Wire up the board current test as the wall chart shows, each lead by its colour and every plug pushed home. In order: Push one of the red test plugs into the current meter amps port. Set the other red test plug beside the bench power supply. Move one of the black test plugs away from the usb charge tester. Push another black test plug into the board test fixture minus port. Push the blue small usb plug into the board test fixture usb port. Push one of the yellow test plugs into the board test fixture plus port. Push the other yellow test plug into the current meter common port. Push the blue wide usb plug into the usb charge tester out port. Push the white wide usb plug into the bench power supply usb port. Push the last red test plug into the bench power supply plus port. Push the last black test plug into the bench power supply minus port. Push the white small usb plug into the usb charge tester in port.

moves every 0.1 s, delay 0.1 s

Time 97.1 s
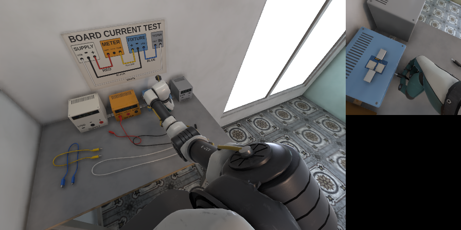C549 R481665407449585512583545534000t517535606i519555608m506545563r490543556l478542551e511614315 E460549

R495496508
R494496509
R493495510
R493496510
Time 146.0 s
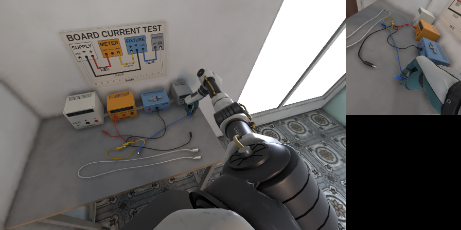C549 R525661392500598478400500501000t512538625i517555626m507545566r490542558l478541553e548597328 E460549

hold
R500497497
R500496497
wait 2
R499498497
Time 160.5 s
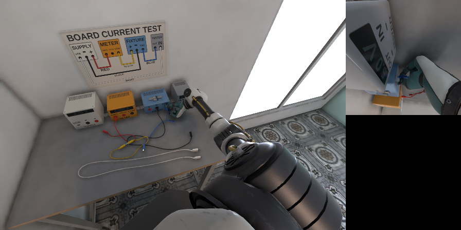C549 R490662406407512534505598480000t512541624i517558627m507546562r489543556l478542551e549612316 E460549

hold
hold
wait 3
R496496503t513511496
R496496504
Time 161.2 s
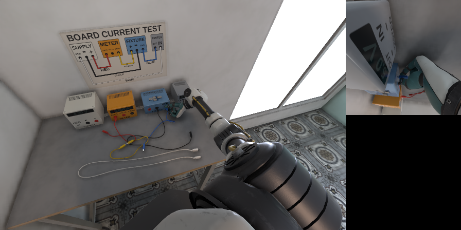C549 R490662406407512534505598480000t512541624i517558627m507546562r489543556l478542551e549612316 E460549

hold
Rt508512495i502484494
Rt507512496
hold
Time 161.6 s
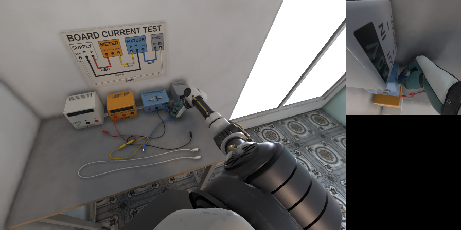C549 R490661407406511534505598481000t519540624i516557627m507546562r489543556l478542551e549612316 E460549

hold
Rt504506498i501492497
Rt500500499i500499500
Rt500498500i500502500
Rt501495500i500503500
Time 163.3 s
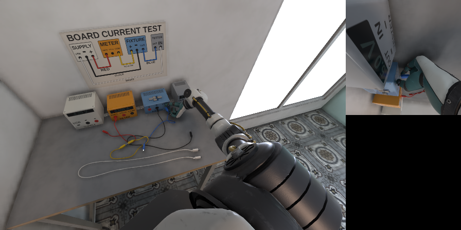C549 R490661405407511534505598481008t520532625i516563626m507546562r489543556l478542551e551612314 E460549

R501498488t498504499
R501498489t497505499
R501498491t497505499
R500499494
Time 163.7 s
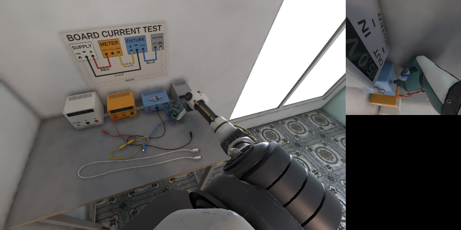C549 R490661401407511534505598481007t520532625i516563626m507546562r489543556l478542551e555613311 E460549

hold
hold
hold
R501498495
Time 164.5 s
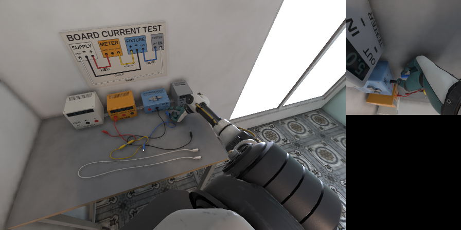C549 R491661397407511534505598481005t519535624i516563626m507546562r489543556l478542551e560613308 E460549

hold
hold
hold
hold
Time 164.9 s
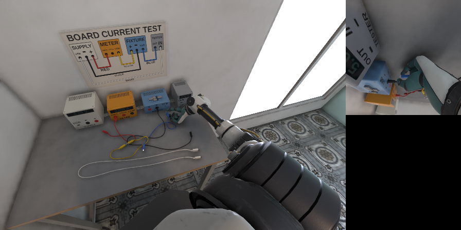C549 R492661395407511534505598481005t519535624i516563626m507546562r489543556l478542551e561613307 E460549

hold
Rt497500499
hold
Rt498500500
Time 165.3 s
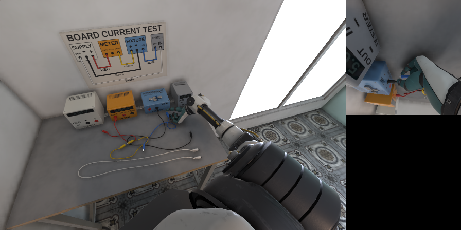C549 R492661395407511534505598481004t518535624i516563626m507546562r489543556l478542551e561613307 E460549

hold
hold
hold
hold
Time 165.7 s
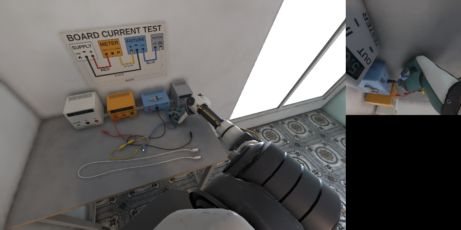C549 R492661395407511534505598481004t516535624i516563626m507546562r489543556l478542551e561613307 E460549

hold
hold
R500498499502499496500t499501500i500495499m499498511r501497510l501497508
R500497499504497491500t499502499m500498510r501497508l501498507
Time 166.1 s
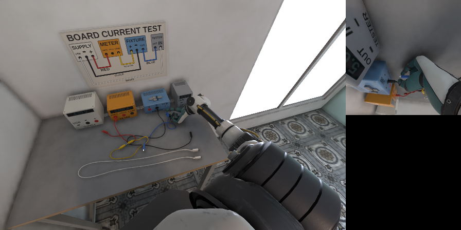C549 R492661395407511534504598481004t516535624i516563626m507546562r489543556l478542551e561613307 E460549

R500497499506496486500t499501500m500499510r500498508l501498507
R501498499507495484500t500502499i500497499m500500502r500500501l500500501
R501499499508495484500t500501500m500500499
R500500499508495483500r500501498l500501498
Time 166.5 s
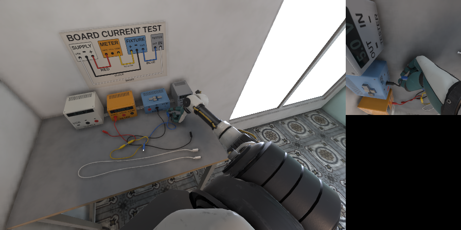C549 R492662395408524530522597489000t515536624i516559625m507543573r490540565l479539559e559615307 E460549

R500501499508495483500m500500498
R500501499507495483500
R500501499508495483500r500500499
R500501499508495483500m500500499
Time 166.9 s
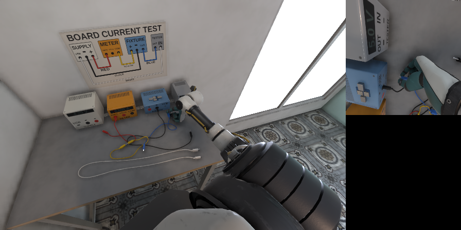C549 R493663395414543527545589501000t515536624i516558625m507544571r490541563l479540557e554618305 E460549

R500502499508495483500t500502500
R500501499508495483500
R499501498507495483500
R499502498507495483500
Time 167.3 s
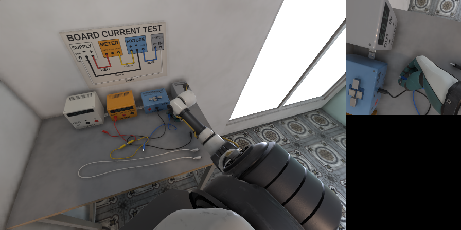C549 R494665395424560527564575515000t516537624i516558625m507544570r490541563l479540557e545622303 E460549

R499501498508495483500i500498500
R499499498508495483500
R500499498508495483500
R500499498508495484500t499502499
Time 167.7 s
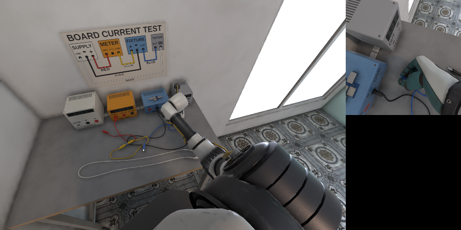C549 R495666395439574528579555527000t516537624i516558625m507544570r490541563l479540557e536626300 E460549

R499499498508495484500
R499498498508495483500m500500501
R499499498508495483500t499501500i500499500r500500501
R499499498508496485500t499502500i500498500
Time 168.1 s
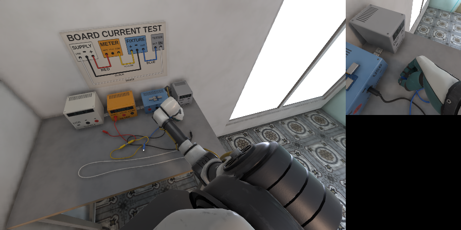C549 R495667395455583532587532538000t516537624i516558625m507544570r490541563l479540557e528628296 E460549

R499499498506497488500i501497499
R500499498504498492500
R500499499502498496500
Ri500499500
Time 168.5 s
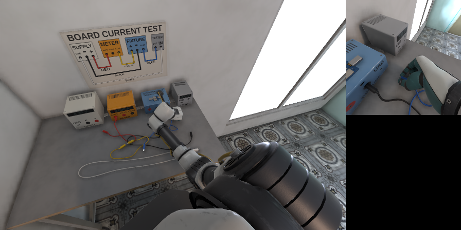C549 R496667395468587537589513544000t515537625i516558625m507544571r490541563l479540557e524629293 E460549

Rt500502499m500500501l500500501
Rr500500501
Rt500501500
hold
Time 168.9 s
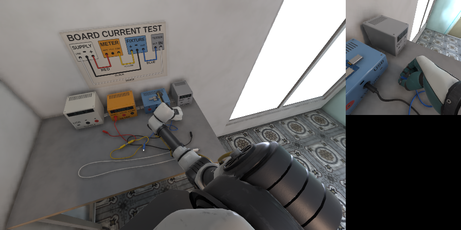C549 R496667395469587537588512545000t515537624i516558626m507544572r490541564l478540558e524629292 E460549

Rm500500501
hold
Rl501499501
hold
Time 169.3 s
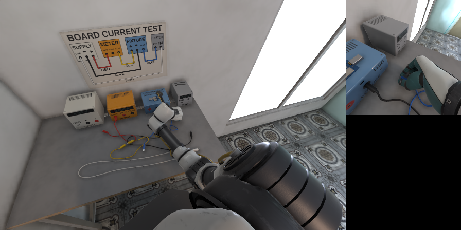C549 R496667395469587537588512545000t515537625i516558626m507544573r490541564l478540558e524629292 E460549

hold
R500498499
Rr500500501
hold
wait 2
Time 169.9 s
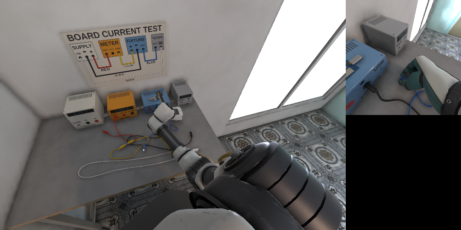C549 R496667395469587537588512545000t515537625i516558626m507544573r490541565l479539559e524629292 E460549

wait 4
R500499499
Rt500501500i500499500
R500499499t500499500i500501500
R500499498501501499500t500497500i500503500
R502498494501502498500t500495500i500505500
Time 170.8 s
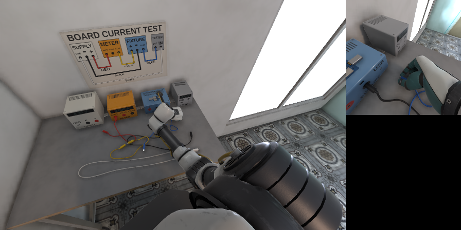C549 R496667395469587537588512545000t515536625i516559626m507544573r490541565l479539559e524629292 E460549

R503498489502504496500t500493500i499507500
R504498486503505495500m500500501
R503498487503505495500i499502500r500500501l500500501
R502498491
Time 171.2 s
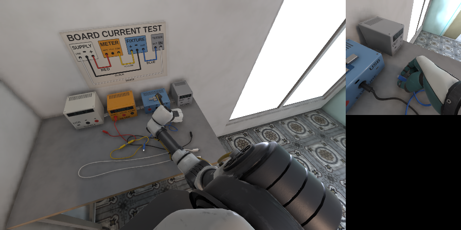C549 R498667391475588541591507541010t515530625i515565626m507544573r490541565l479539559e523630289 E460549

hold
hold
hold
hold
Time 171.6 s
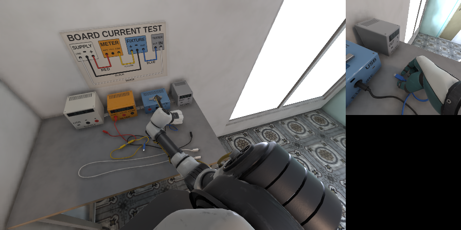C549 R498667389478588543592504539011t515529625i515565626m507544574r490541566l479539560e523631288 E460549

hold
R501489494
R503480489
R504474485
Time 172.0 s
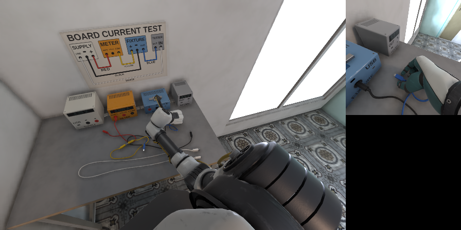C549 R499666389478588543592504539011t515529625i515565626m507544574r490541566l479539560e523631287 E460549

R504473484
R503476487
R502483491
R501491495
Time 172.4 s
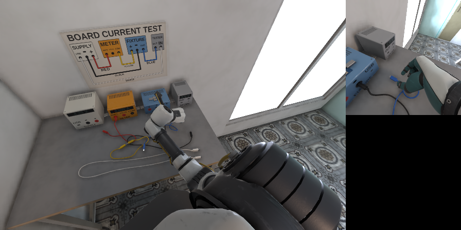C549 R500656383478588543592504539011t515529625i515565626m507544574r490541566l479539560e525632284 E460549

hold
hold
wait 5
Rt500499500i500502500
Rt499490501i499512501
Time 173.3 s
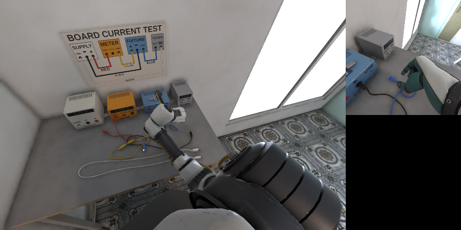C549 R500654382478588543592504539011t515529625i515565626m507544574r490541566l479539560e525632284 E460549

Rt499476501i499526501
Rt500467499i500531499
Rt501469497i501528496
Rt501480497
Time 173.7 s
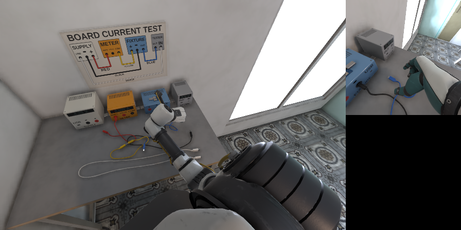C549 R500654382478588543592504539052t514502626i514594626m507544574r490541566l479539560e525632284 E460549

hold
hold
Ri500501500
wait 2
Rt500510502i500483501
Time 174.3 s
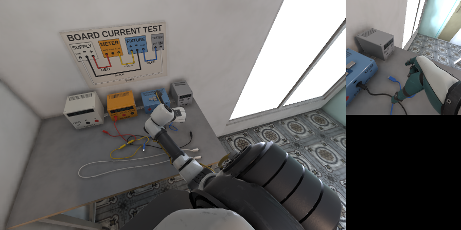C549 R500654382478588543592504539072t515488623i515606623m507544574r490541566l479539560e525632284 E460549

Rt500512501i500482498
Rt500513501i500485495
Rt500510497i501486483
Rt500510491i501488485
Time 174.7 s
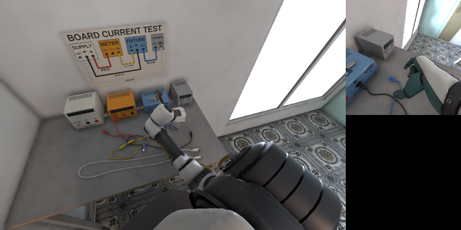C549 R500654382478588543592504539049t515501625i515586620m507544574r490541566l479539560e525632284 E460549

Rt500513483i501490490
Ri501491498
Rt501511490i501495500
Rt501510496i500495500
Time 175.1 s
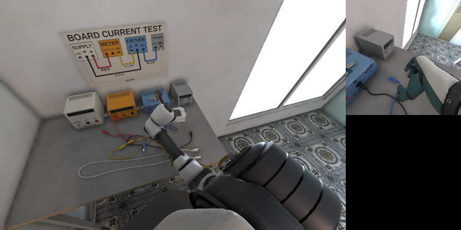C549 R500654382478588543592504539027t516515609i517571608m507544574r490541566l479539560e525632284 E460549

Rt501510499i500496500
Rt500499500i500498500r500500499l500500499
Ri500498499m500500498r500500498l500501498
Rt500501500i500499500m500500501r500499500l500501500
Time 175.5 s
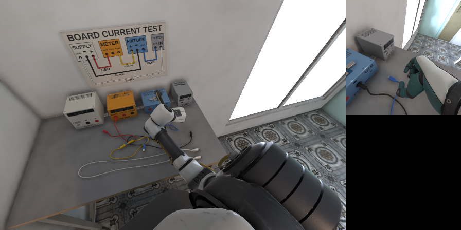C549 R500654382478588543592504539018t517523607i517567608m507544574r490541566l479539559e525632284 E460549

Rl500500501
Rr500500501
Rt500501500i500499500
Rt500501499i500498499m500500498r500501499l500500499
Ri500499500m500500499r499500500l501500500
Rt500501499i500498499m500500498r500500499l500500499
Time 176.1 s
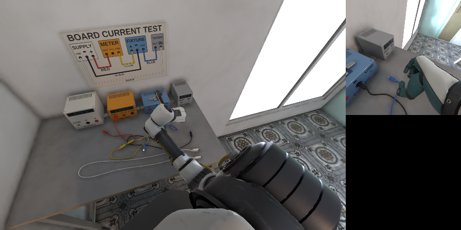C549 R500654382478588543592504539014t517525606i517566607m507544574r490541565l478539559e525632284 E460549

Ri500499500m500500501r500500501l501500500
Rt501501500m500500499r500500499l500500499
Rt501502501i500501501m500500501r500500501l500500501
hold
Ri500501500
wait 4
R498503502499502499500
R496512508496505497500
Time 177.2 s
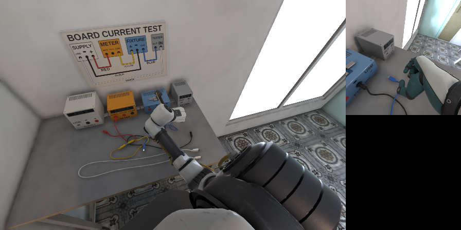C549 R500654382478588543592504539012t517528607i518566608m507544574r490540566l478539560e525632284 E460549

R494521512493508495500
R492526515492509495500
R493525515492509495500
R495519511494507496500
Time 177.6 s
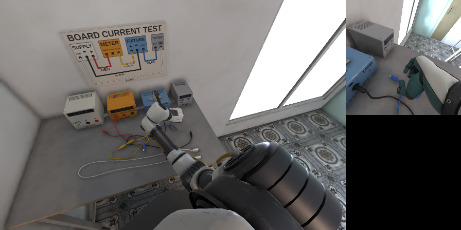C549 R499662387487592537596502529012t518528607i518566608m507544574r490540566l478539560e518629291 E460549

R497513506496504498500
R499510502498502499500
R500509500
R500509499
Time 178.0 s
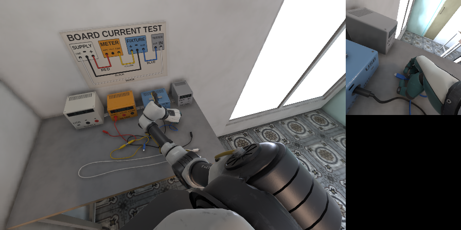C549 R498670390493595531597500522012t518528607i518566608m507544574r490540566l478539560e512625297 E460549

R500506499
R500502499
hold
hold
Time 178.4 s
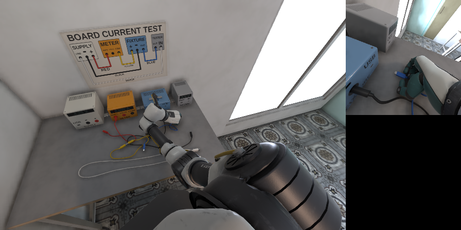C549 R498673390493595532597500522011t518529606i518566608m507544574r490540566l478539560e512625297 E460549

hold
Rt500504500i501495500
hold
Ri500495500
Rt499503500i500495500
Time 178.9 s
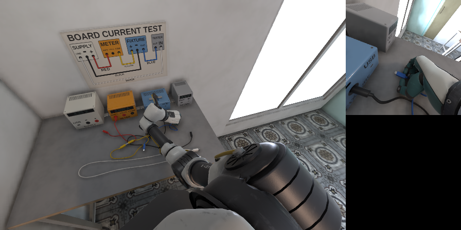C549 R498673390493595532597500522006t518531606i518561607m507544574r490540566l478539560e512625297 E460549

hold
Rt499499501i500496501
Rt500499500i500499500l500500499
Rt500503498i501496497m500500498r500500498l500500498
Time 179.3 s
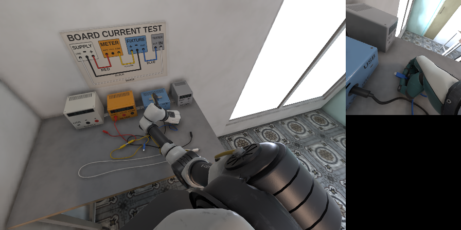C549 R498673391493595532597500522004t518532606i518558608m507544574r490540566l478539560e512625297 E460549

Rt501508496i502493495m500500497r500500497l501500497
Rt501509496i502492495m500500497
R500498499t500509497i501490496m500500497r500500497l501501497
R500495499m500500497r500500497
